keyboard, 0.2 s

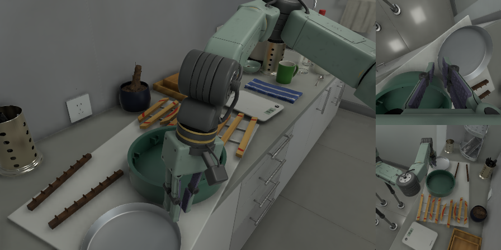R -6 391 335, -16 98 -8, -87 -18 -46, 18. Base. Camera 467, 1 54 84, 100 -2 0

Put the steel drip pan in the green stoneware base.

> a1 f2
